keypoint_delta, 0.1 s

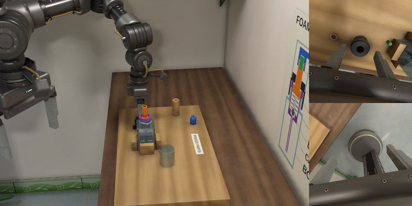R -256 394 607, 0 100 0, -52 0 -85, 110. L -66 652 1141, -1 100 0, 7 0 -100, 62. Base. Camera 738, -1 47 88, 100 3 0

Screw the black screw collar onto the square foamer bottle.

R500500500 L499518500500500501501500501 B500500500
